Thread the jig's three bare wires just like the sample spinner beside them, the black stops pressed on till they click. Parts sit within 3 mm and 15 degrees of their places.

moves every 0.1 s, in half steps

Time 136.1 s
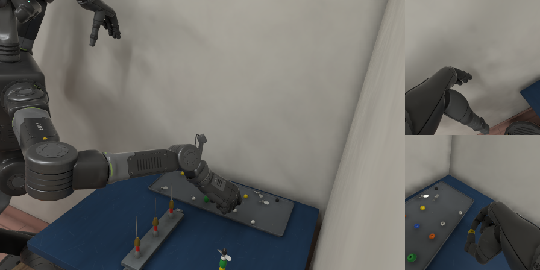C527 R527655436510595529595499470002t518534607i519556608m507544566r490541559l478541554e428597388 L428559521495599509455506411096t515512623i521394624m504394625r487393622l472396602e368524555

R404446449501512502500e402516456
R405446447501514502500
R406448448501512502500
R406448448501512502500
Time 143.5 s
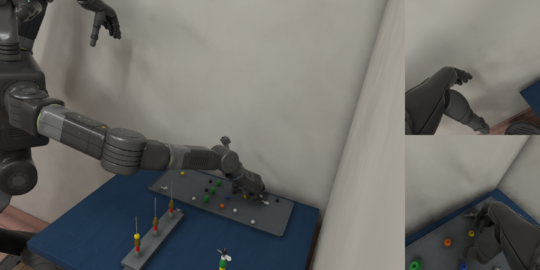C527 R549671473498595530600501504016t517526606i517569608m507544574r490540566l479539560e460603420 L428559522495599509455506411096t515512623i521394624m504394625r487393622l472396602e368523555

hold
hold
R498498501
R500500500t500501500i500499500
R502504499501500498500t500504499i500497499m500500499r500500499l500500499
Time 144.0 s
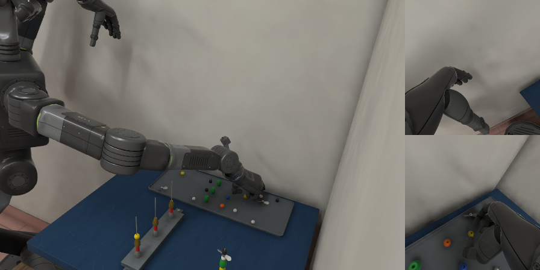C527 R549671472498595531600501504016t517526606i517569608m507544574r490540566l479539560e460603420 L428559521495599509455506411096t515512623i521394624m504394625r487393622l472396602e368523555

R502508499t500501500i500499500m499500500r501500500l500501500
R500514500t500503499i500497499m500500499r500500499l500500499
R498514501t500499500i500499500m500500501r500500501l500500501
R496514501t500502499i500497499m500500499r500500499l500500499
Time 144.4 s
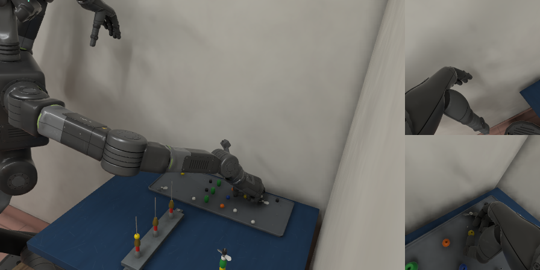C527 R550674472499595531600500504012t517528606i517566607m506544573r490540565l479539559e460604421 L428559521495599509455506411096t515512623i521394624m504394625r487393622l472396602e368523555

R496510501t500499501i500501501m500500501r500500501l500500501
hold
hold
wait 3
R496494501
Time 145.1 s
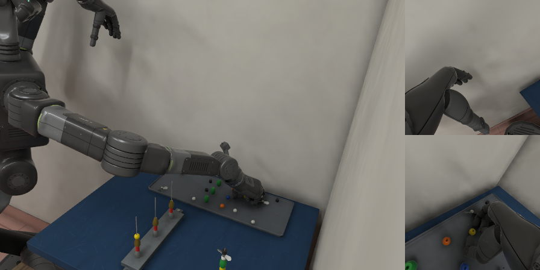C527 R550676472499595531600500504012t517528606i518567608m506544574r490540566l478539560e460605421 L428559521495599509455506411096t515512623i521394624m504394625r487393622l472396602e368523555

hold
R496496499
hold
hold
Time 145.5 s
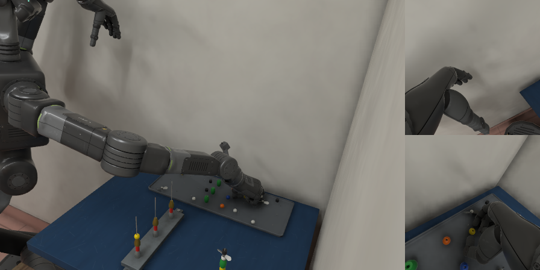C527 R550676472499595531600500504012t517528606i518567608m506544574r490540566l478539560e460605421 L428559521495599509455506411096t515512623i521394624m504394625r487393622l472396602e368523555

hold
R498498501t500505500i500495500
R498500501
R498500501i500495500
Ri501495500
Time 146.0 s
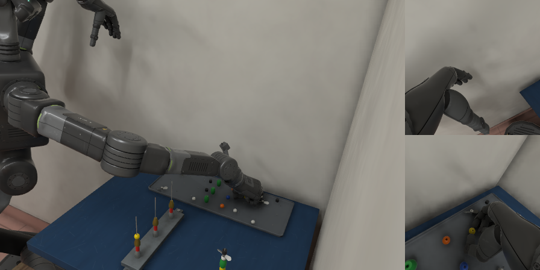C527 R550676472499595531600500504006t517532606i518562608m506544574r490540566l478539560e460605421 L428559521495599509455506411096t515512623i521394624m504394625r487393622l472396602e368523555

Ri501495500
R498498501t500502500i501495500
R498490501t500503500i500495500
R493480498t500500499i500499499
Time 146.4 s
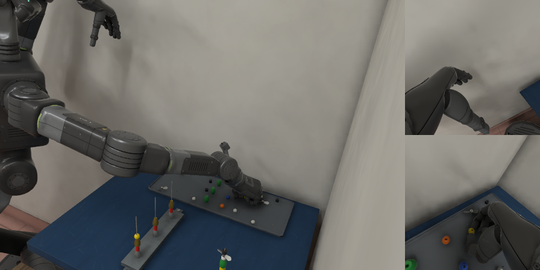C527 R549676472499595531600500504003t518533607i519558609m506544574r490540566l478539560e460605420 L428559521495599509455506411096t515512623i521394624m504394625r487393622l472396602e368523555

R484466494t500501499i500498498m500500498r500500498l501500498
R467456487m500500497r500500497l501500497
R445446476500498500500t500503499i500497499m500500497
R425438466500496500500m500500497r500500497l500500498
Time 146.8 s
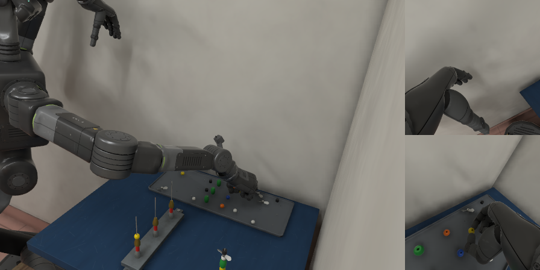C527 R542667468499595531600499505002t518533606i518557608m506544571r490540563l479539557e456601413 L428559522495599509455506411096t515512623i521394624m504394625r487393622l472396602e368523555

R415434460500496500500m500500497l500501498
R410434457500496500500r500501498
R411434459500496500500
R409434460501494502500m500500499r500501499l500500499
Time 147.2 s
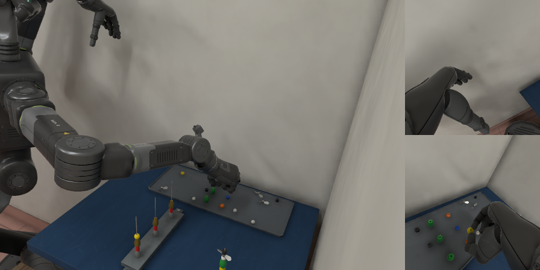C527 R526654460500595531600498507001t518534606i519556608m507544569r490541561l479540556e442597397 L428559521495599509455506411096t515512623i521394624m504394625r487393622l472396602e368523555

R412434461t500503499i500496498m500500499r500501499
R411432459501494502500m500500498r500501498l500500499e417506445
R411434459499494502500l500501499e414516454
R408436458499494502500i501497499
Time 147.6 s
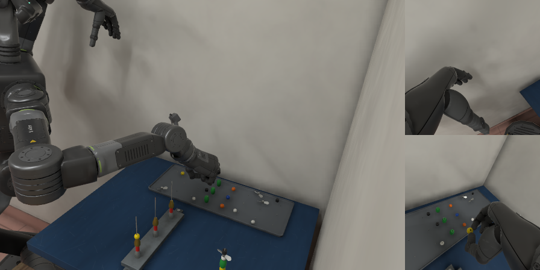C527 R509642452498595530599499510001t517534606i519556608m507544567r490542560l478541554e425598386 L428559521495599509455506411096t515512623i521394624m504394625r487393622l472396602e368525555

R408440458501494502500
R408452456501494502500
R416478462e416516477
R431500470501496502500e427518484
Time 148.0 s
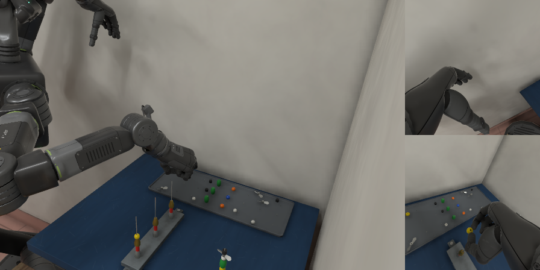C527 R493635444497595531599499512001t517534606i519556608m507544567r490542559l478541554e408600380 L427559521495599509455506411096t515512623i521394624m504394625r487393622l472396602e368524555

R458518483e452514491
R481524493
R496518501i500497499
Rm500500501
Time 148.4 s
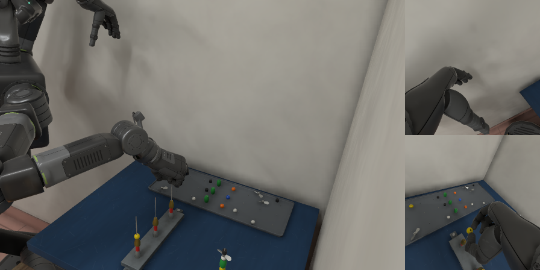C527 R488639441496595531599499514001t517534606i519556608m507544567r490542559l478541554e401602379 L428559521495599509455506411096t515512623i521394624m504394625r487393622l472396602e368525555

Rr500500501l501499500
Rl501499501
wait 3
R503500503
R505500503
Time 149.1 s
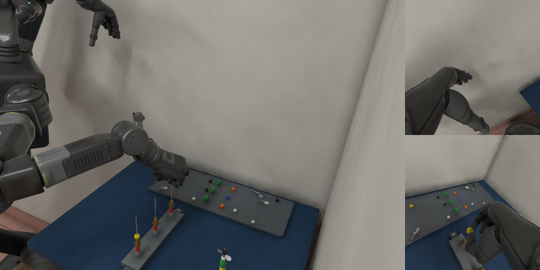C527 R488639441496595531599499514001t517534607i519556608m507544567r490542560l479540555e401602379 L427559521495599509455506411096t515512623i521394624m504394625r487393622l472396602e368525555

R503500503
hold
hold
R501498498497500503500
R505500494
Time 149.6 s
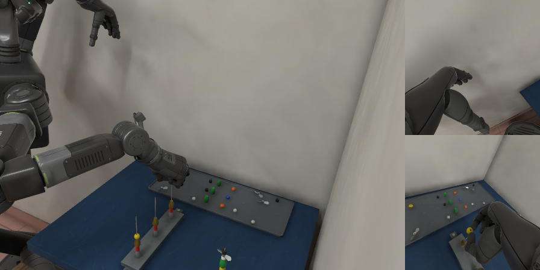C527 R488639441496595530599500514001t517534607i519556608m507544567r490542560l479540555e402602379 L427559521495599509455506411096t515512623i521394624m504394625r487393622l472396602e368525555

R505502496497500503500
R502504499
R501506502
R499510502
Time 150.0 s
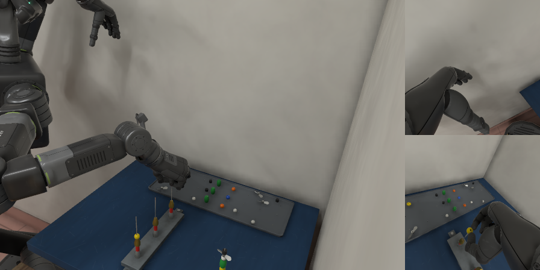C527 R489640440494595529599502514001t517534606i519556608m507544567r490542560l479540555e402601379 L427559521495599509455506411096t515512623i521394624m504394625r487393622l472396602e368525555

R499514502
R499520504
R499530504
R499542504
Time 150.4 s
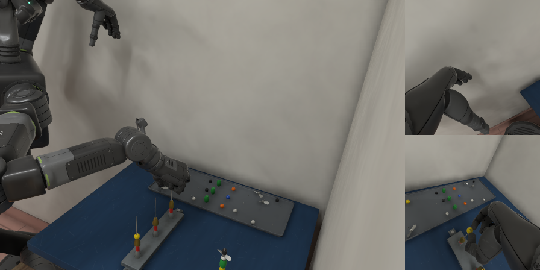C527 R489644440494595529599502514001t517534606i519556608m507544567r490542560l479540555e402601379 L427559521495599509455506411096t515512623i521394624m504394625r487393622l472396602e368525555

R499556502e500504500
R501560502e502502499
R501546502e504500501
R501530502e504498501
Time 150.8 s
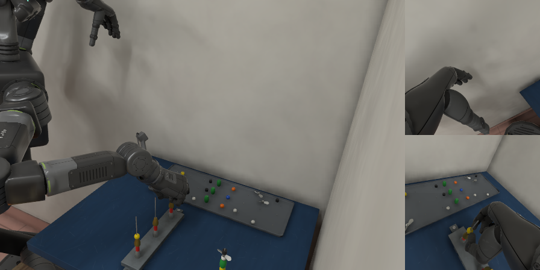C527 R489655440494595529599502514001t517534606i519556608m507544567r490542560l479540555e402601379 L427559521495599509455506411096t515512623i521394624m504394625r487393622l472396602e368523555

Re500504500
hold
R499498502
hold
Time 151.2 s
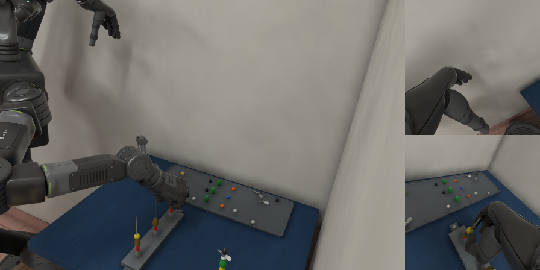C527 R489656440494595529599502514001t517534606i519556608m507544567r490542560l479540555e402601379 L427559521495599509455506411096t515512623i521394624m504394625r487393622l472396602e368524555

hold
hold
R501496502t501502499i500498499
Rt500501500i500499500
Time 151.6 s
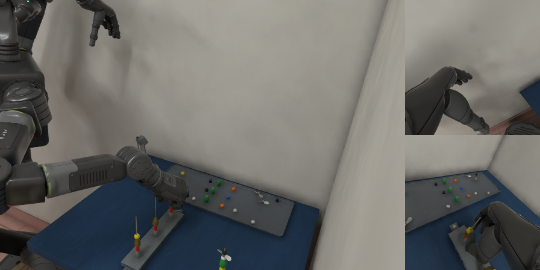C527 R489656440494595529599502514001t517534606i519556608m507544567r490542560l479540555e402601379 L427559521495599509455506411096t515512623i521394624m504394625r487393622l472396602e368524555

R501494504t500499500i500501500
R499492504t500498500i500502500
R499482504t500497500i500502500
R501470502t500497500i500503500
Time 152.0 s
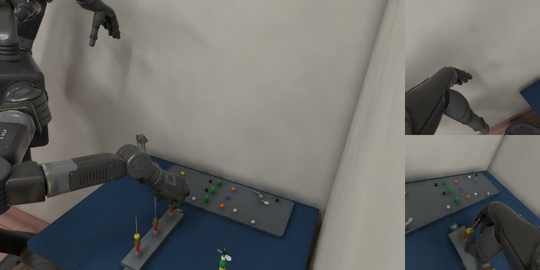C527 R488655440494595529599502514003t517532606i519558609m507544567r490542560l479540555e402601379 L427559521495599509455506411096t515512623i521394624m504394625r487393622l472396602e368524555

R501452502t500495501i499507500m500500502r500499501l500500501
R501434502t499492500i498511499m500500504r500499503l500500502
R502416506t500495500m500500505r500498503l500499504e504502501
R501412512m500500504r500499503l500499503e513504502
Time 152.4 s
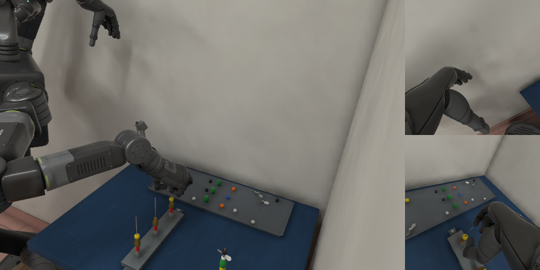C527 R489643440495595529599501513016t517525607i517568608m507544571r491540563l479540557e402601379 L427559521495599509455506411096t515512623i521394624m504394625r487393622l472396602e368524555

R504434534500498500500i500501500m500500503l500500502e526500505
R505468559500496500500r500500502l500500501e540494507
R506506586500494500500e556494513
R510526599500494500500
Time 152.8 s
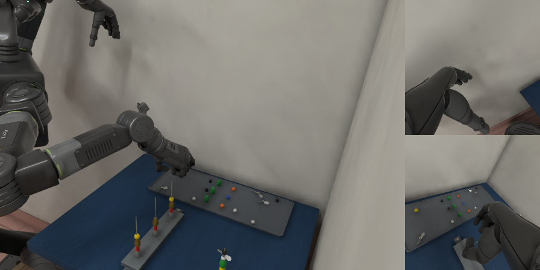C527 R489635447494596529599501515016t517525607i517569608m507544574r491540565l479539559e410600380 L427559521495599509455506411096t515512623i521394624m504394625r487393622l472396602e368524555

R510546604500494500500
R508558600500496500500
R508562598502496499500
R506562598502496499500
